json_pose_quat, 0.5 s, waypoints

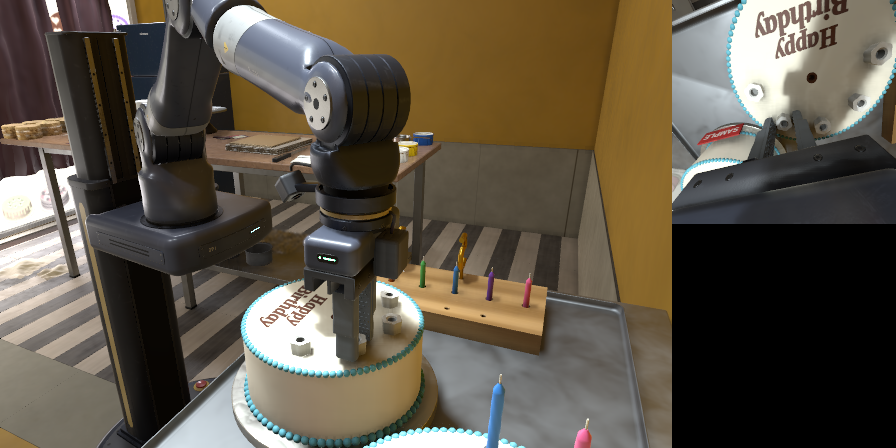R 626 -254 118, -1 -1 -100, -13 99 -1, 27. Base. Camera 825 -585 378, -52 78 -35, 84 54 -2
{"arm": {"position": [0.626, -0.254, 0.118], "rotation": [0.006, 0.063, -0.998, 0.003], "gripper": 0.027}, "base": [0.000, 0.000, 0.000]}

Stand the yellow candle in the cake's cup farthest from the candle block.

{"arm": {"position": [0.614, -0.231, 0.152], "rotation": [0.004, 0.160, -0.987, 0.001], "gripper": 0.032}}
